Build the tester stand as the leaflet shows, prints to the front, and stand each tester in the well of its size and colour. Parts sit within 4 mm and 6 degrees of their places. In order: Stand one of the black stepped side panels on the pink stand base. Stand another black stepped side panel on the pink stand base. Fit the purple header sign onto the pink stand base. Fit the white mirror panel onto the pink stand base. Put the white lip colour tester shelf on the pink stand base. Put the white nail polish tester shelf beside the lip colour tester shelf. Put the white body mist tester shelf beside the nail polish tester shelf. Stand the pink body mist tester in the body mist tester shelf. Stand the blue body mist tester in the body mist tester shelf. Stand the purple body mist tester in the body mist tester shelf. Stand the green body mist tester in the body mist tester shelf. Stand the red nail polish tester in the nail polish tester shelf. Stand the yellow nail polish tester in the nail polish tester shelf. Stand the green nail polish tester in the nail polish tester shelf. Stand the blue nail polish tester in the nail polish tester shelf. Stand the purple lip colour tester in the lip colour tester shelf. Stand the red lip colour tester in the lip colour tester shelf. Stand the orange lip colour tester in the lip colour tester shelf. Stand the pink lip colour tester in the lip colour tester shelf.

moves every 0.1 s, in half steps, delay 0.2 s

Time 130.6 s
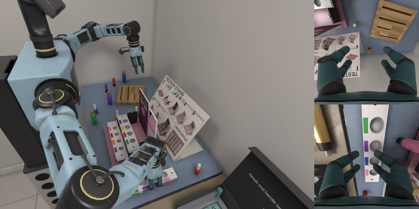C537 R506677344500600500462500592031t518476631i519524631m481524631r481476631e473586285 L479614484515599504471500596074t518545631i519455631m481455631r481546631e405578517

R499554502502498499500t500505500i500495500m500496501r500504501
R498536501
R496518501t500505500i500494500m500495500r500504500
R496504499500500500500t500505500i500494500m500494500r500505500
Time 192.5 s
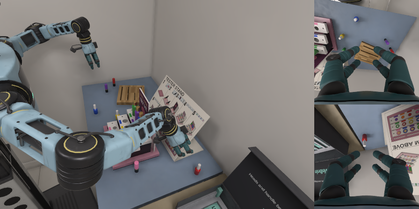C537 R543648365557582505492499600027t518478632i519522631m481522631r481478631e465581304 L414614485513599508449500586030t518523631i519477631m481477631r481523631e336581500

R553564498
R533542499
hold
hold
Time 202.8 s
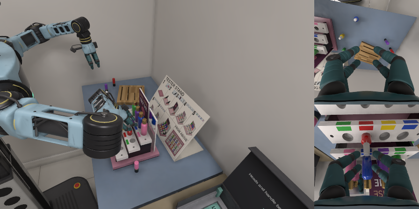C537 R477650402552582525461497592025t518479631i519521631m481520631r481480631e471580320 L414614485513599507449500586030t518523631i519477631m481477631r481523631e336581500

R440484586493500512500t500499500i500501500m500502500r500498500
R430506612493500512500
R423518622495500512500e494506655
R419528625i500501500
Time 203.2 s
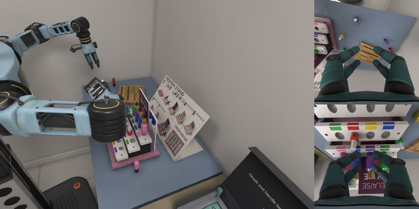C537 R469644412549585522461499592026t518479631i519521631m481521631r481479631e473577330 L414614485513599508449500586030t518523631i519477631m481477631r481523631e336581500

R419538625500500506500
R422548620498498507500
R428556617498498507500
R440562603498498507500
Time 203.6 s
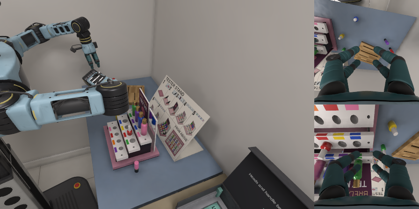C537 R457650433545587519462500593027t518478631i519522631m481522631r481478631e470579356 L414614485513599508449500586030t518523631i519477631m481477631r481523631e336581500

R455564587500498506500e445542583
R477558560500498506500
R495548535
R504530514
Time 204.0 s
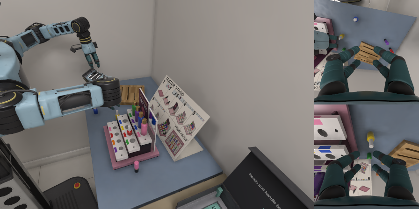C537 R447660450541590516462501592027t518478631i519522631m481522631r481478631e461587376 L414615485513599508449500586030t518523631i519477631m481477631r481523631e336581500

R505516503
hold
hold
hold
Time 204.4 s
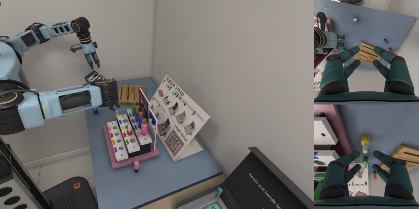C537 R447665454540590517461500592027t518478631i519522631m481522631r481478631e457591380 L414614485513599508449500586030t518523631i519477631m481477631r481523631e336581500

hold
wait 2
R501498496
R503498495
hold
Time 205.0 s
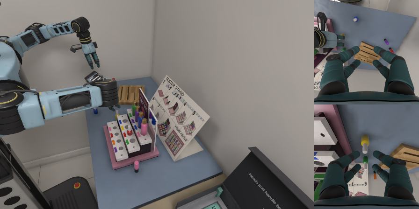C537 R447665454540590517461500592027t518478631i519522631m481522631r481478631e458591380 L414614485513599507449500586030t518523631i519477631m481477631r481523631e336581500

hold
R499498496
hold
hold
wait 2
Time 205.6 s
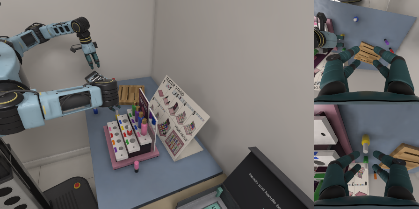C537 R447665453540590517461500592027t518478631i519522631m481522631r481478631e458591379 L414614485513599507449500586030t518523631i519477631m481477631r481523631e336581500

hold
R508512498
R515524500500502500500
R521536503
R524538504
R521536503
R515530502t500504500i500495500m500496500r500505500
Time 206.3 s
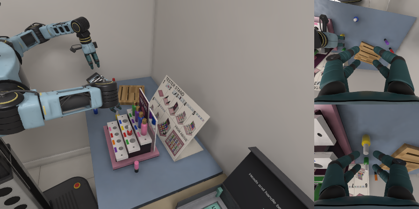C537 R450669454540590516462500592027t518478631i519522631m481522631r481478631e457594379 L414614485513599507449500586030t518523631i519477631m481477631r481523631e336581500

R508518500
Rt500504500i500495500
R501502498t500504500i500495500m500496500r500505500
Rt500504500i500495500m500496500r500505500
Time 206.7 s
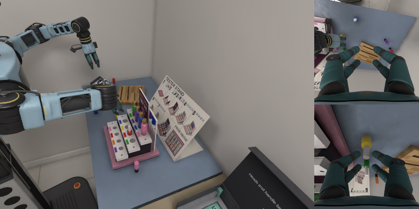C537 R452674455540590516462500592022t518481631i519519631m481520631r481480631e456596380 L414614485513599507449500586030t518523631i519477631m481477631r481523631e336581500

Rt500504500i500495500
Rt500504500i500495500m500496500r500505500
Rt501500500i500499500m500496500r500505500
Rt500499500r500505500
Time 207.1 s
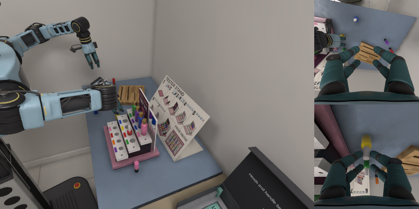C537 R452675455540590517462500592013t518485631i519514631m481516631r481486631e456596380 L414614485513599507449500586030t518523631i519477631m481477631r481523631e336581500

Ri500500499m500496500r500505500
Rm500496500r500505500
Rr500505500
Rm500496500
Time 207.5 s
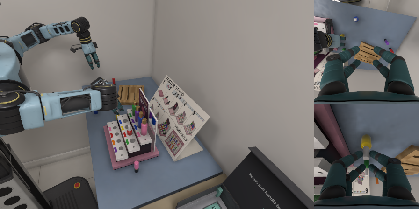C537 R452674455540590517462500592013t518484631i519514631m481512631r481491631e456596380 L414614485513599507449500586030t518523631i519477631m481477631r481523631e336581500

Rm500496500
Rm500496500
Rt500501500i500499500m500499500r500502499
Rt500506498i500492497m500493496r500509496
Rt500510496i500485494m500486493r500516492
